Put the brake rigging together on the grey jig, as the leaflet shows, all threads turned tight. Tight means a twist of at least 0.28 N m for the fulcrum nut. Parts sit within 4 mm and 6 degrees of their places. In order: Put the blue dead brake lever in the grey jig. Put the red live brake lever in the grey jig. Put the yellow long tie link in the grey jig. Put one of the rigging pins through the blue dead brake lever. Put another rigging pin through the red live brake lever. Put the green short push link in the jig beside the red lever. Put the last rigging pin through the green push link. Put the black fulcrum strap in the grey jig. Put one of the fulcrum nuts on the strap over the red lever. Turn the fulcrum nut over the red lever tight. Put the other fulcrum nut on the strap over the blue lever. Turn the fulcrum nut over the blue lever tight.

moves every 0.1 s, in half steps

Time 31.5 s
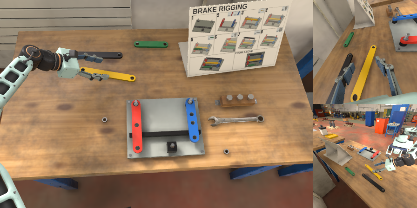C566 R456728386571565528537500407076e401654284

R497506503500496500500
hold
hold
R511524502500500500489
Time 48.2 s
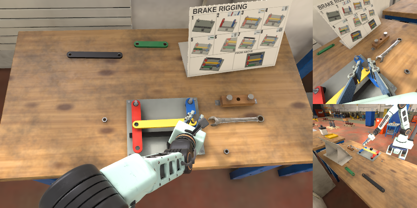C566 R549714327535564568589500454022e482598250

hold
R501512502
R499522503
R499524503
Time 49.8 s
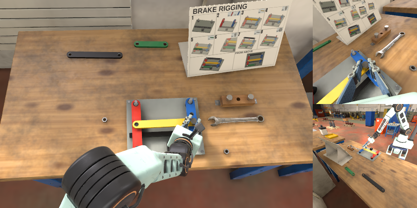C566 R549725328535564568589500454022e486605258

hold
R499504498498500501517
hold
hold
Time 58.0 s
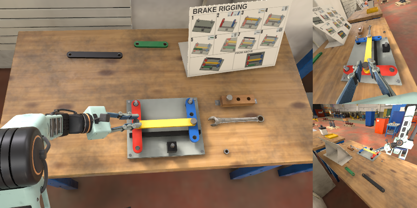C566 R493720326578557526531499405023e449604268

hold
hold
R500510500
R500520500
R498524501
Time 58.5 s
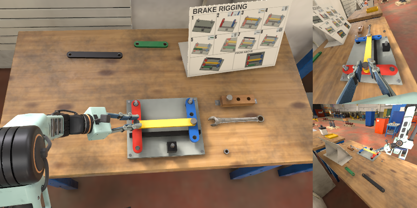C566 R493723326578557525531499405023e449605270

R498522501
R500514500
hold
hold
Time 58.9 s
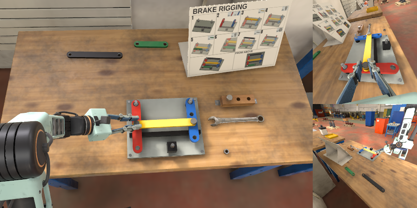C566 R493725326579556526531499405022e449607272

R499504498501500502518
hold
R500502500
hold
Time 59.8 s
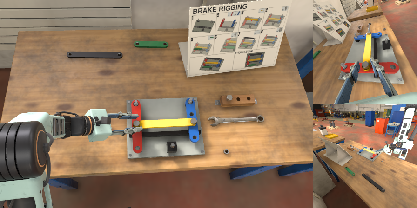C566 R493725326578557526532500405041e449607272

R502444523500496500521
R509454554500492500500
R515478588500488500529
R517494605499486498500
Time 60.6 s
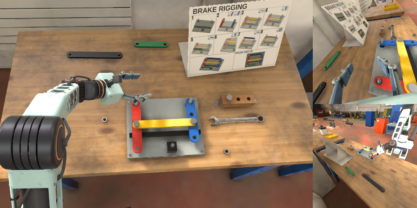C566 R499717364573557539547499412086e454612277

R514508608502482499500
R515512605502482499500
R517514605502482499500
R515518605502482499500
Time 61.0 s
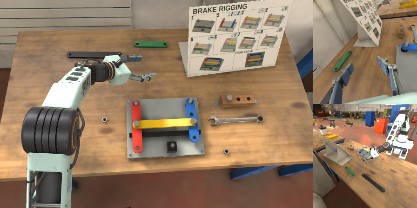C566 R502720387568556547558499418086e457623285

R515520605503484501500e525568538
R516524601503484501500e526574537
R514526595504484499500e521578533
R510532575504486499500
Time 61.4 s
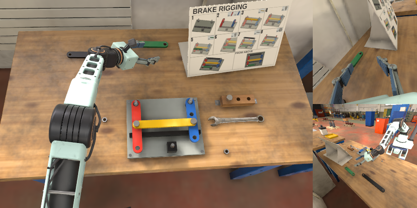C566 R506725408563556554565499424086e462639293

R506534551503490501500
R503522525
hold
R498500501502498499500
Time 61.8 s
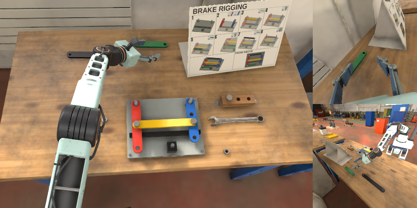C566 R506729412561556556568500426086e464647296

hold
B501500500
B510498500
B523496500
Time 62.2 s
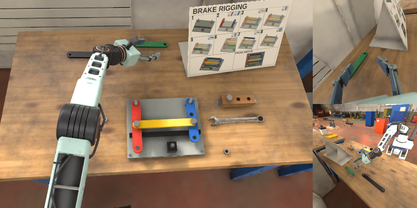C566 R506728415561556557568500427086e463647297

B534494500
B534495500
B522497500
hold
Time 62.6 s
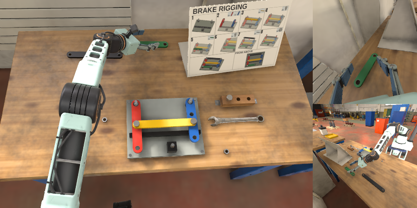C566 R505729428561556556568500427086e462647311

hold
hold
hold
hold
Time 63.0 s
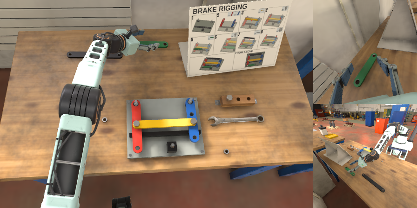C566 R505729427561556556568500427086e462647310

hold
R507522506500500500488
R515542512500500500484
R512548510
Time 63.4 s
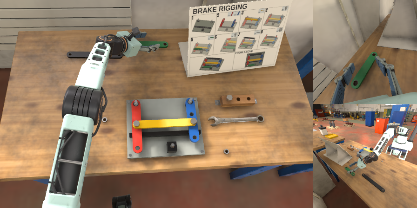C566 R507734428561556556568500427071e463652311

R507536506
R501520502
R498508501500500500500
hold
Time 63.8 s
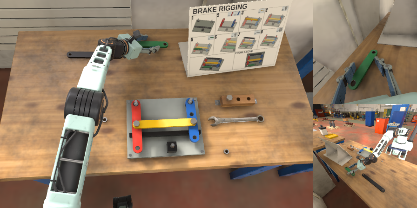C566 R507738429561556556568500427070e463656313

hold
R500500500500500500474
hold
hold
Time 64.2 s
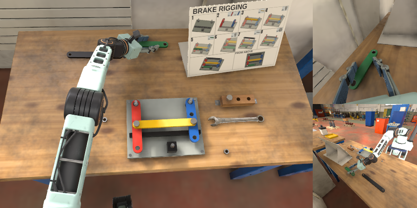C566 R507738429561556556568500427053e463657313

hold
hold
hold
R500504500500498500500
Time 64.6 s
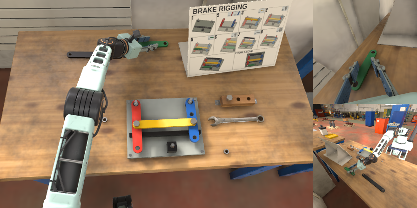C566 R507738429561556556568500426045e463656313

R502504499500490500500
R502504499498482501500
R502504499498474501500
R502506499500468500500
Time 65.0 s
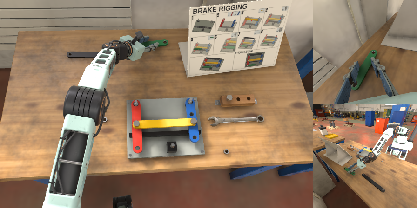C566 R508737429552555565578500437045e464651311

R504506499500466500500e529468485
R504508499498464501500
R505510496496464501500
R502512495496466501500
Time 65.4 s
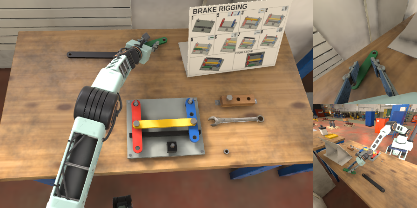C566 R508737429534555576591500460045e473645308

R502512495496466501500
R501514497498464501500
R501514497496464501500
R503512497496468501500
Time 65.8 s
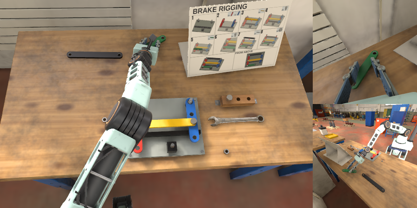C566 R509737428515555582598500483045e492647300

R499512498498474501500
R501512497498480501500
hold
R500512500498494501526
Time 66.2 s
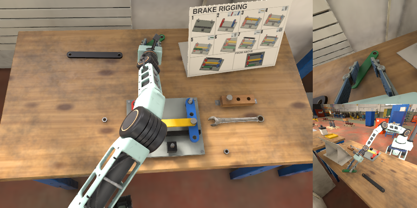C566 R509737428505555583600500493045e501652296

hold
hold
hold
hold
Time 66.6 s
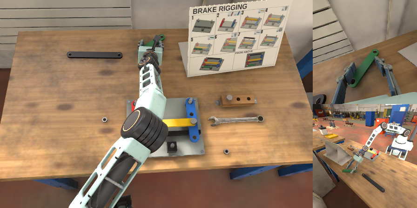C566 R509738428504556583600500495071e502653296

hold
hold
hold
R499500503500510500500e484492508
R499500503500520500497e466482519
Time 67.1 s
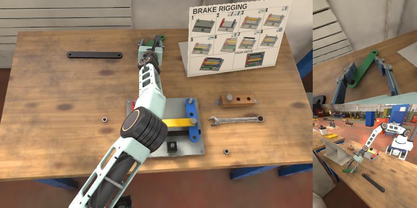C566 R509738428507556583600500492071e501652296

R496500501499528498500e448476527
R498500501499534498492
R498502501500536500500
R499498503500536500495
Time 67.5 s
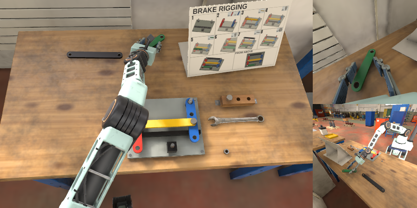C566 R508738429525556579595500470063e488648302

R499498503499538498500
R497496503499538498496
R496498501500536500500
R498498501500536500495
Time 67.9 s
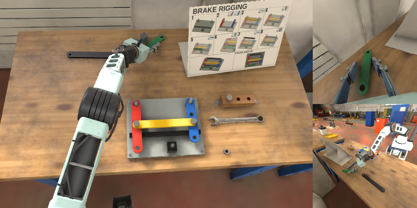C566 R508738429545556570584501445053e473649309

R498500501499536498500
R496502501499532498496
R496502501500526500500
R497500499500518500500
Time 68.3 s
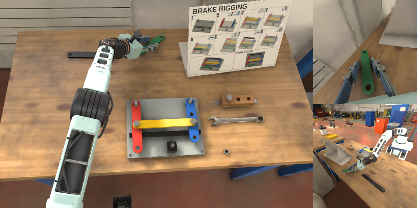C566 R508738429561556557568500427044e466657312

hold
R502500499500502500500
hold
R501500502500500500460
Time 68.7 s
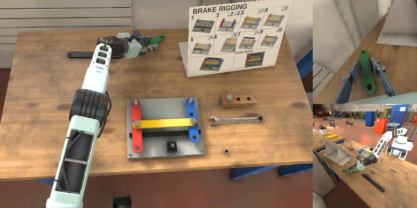C566 R508738429563556554565500424044e465659313

R500500500500500500460
R500500500500500500460
R500498500500500500465
hold
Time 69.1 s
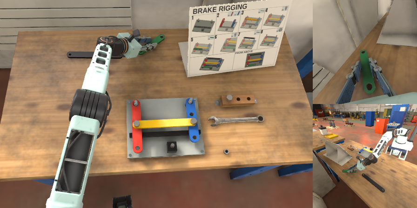C566 R508738429563556554565500424030e465659313

hold
hold
hold
hold
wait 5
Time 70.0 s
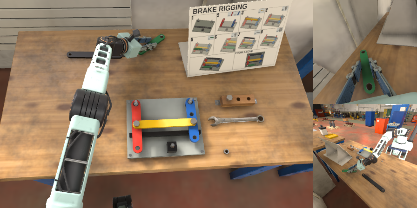C566 R508738429563556554565500424029e465659313

R501466491
R500440477500504500500
R503438444500510500500
R502460412500514500500e504404469
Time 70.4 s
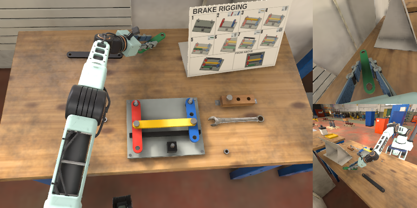C566 R507729423564556552563500422029e465647310

R505472396499516498500e500410466
R503474392497518499500e496420465
R503476392498518501500e493428464
R503476392500520500500e493434462
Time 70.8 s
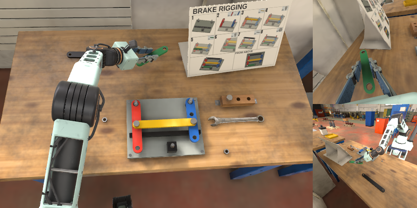C566 R508724400570556545554500416029e465628302

R503476392500520500500e493440462
R501478393497518499500e493444462
R503478392497518499500
R504478394498518501500
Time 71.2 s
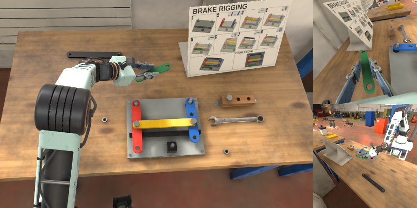C566 R509719377575556536543500410029e463615293

R503480390500518500500
R503486390500518500500
R503492390497520499500
R503496390497520499500e497472469
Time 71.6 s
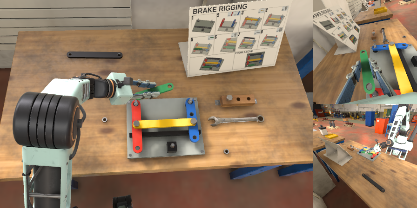C566 R509716354579556526531500405029e461606284

R502496389500518500500e498472467
R503496390500518500500e497474467
R502498389497518499500
R503500390497518499500
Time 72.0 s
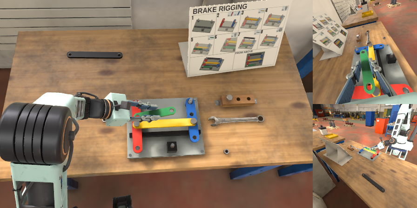C566 R510715330581556516520500402029e460599276

R503502390500518500500
R503504397500518500500
R502514418497514499500
R501522444497510499500
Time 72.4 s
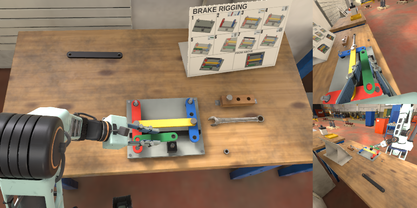C566 R510717308583556507508500400029e459596272

R500516472
R498506490500504500500
hold
hold
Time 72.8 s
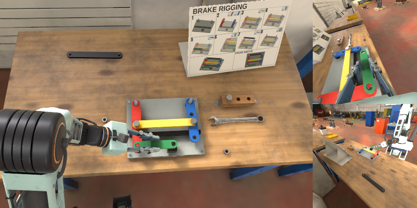C566 R510719305583556504505500400029e459597273

R500498500
hold
R500500500
hold
hold
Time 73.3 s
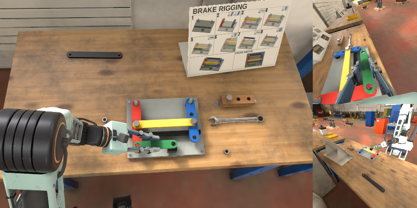C566 R510719305583556504505500400029e459597274

hold
R500510500
R501522502
R501526502499498498500
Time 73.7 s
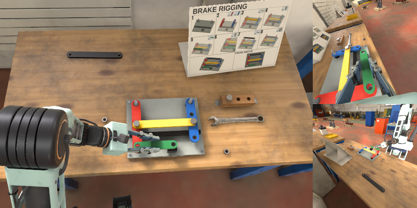C566 R510722305583556504505500400029e460599276

R498524501
R497524499
R502522499
R500512500e512510509
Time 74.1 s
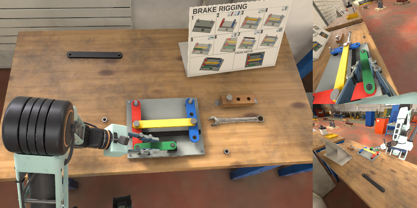C566 R510727305583555505506500400029e460603281

Re510506503
hold
hold
R500504500500500500525
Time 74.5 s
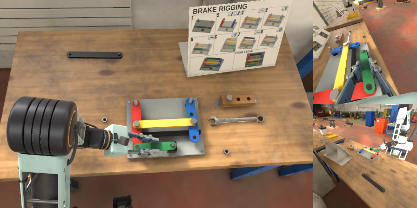C566 R510727305583555505506500400029e461604281

hold
hold
hold
hold
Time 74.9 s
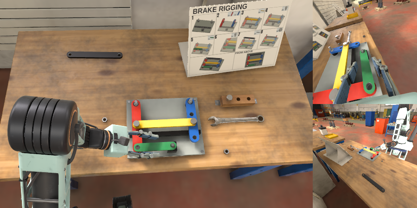C566 R510728305583555505506500400054e461604282

hold
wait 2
R508470505498498501500
R523442515499494503490
R551446530501486504500
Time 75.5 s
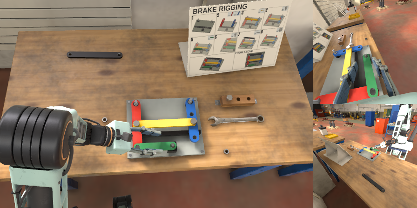C566 R514720308582556508509500400052e461599275

R577466548501478502500
R590480559499474503500
R590482559499472504500
R592484558501472504500
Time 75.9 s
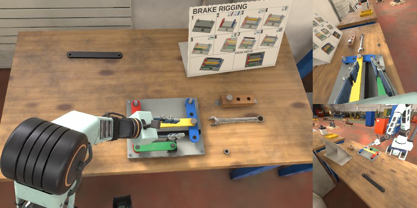C566 R533715319578558522528499404044e467596268

R592488560501470504500
R590492561499470503500
R590496559499472503500
R590498559499472504500
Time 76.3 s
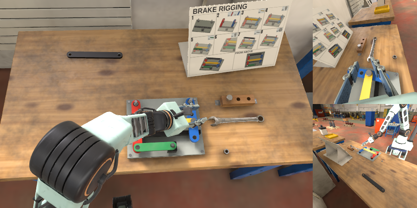C566 R553714333570561537547499412044e477597266

R590500559499472504500
R592504558499470503500
R590508561499470503500e594540483
R590512559499472504500e607550472
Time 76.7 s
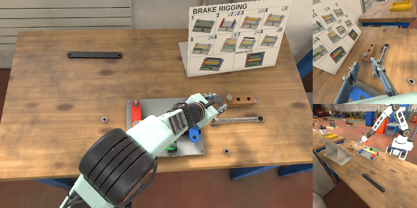C566 R573714346560563549565499424044e492604265

R586514556501474504500e607560467
R567520544501478502500e588558472
R545524530501484502500e565550480
R521518518
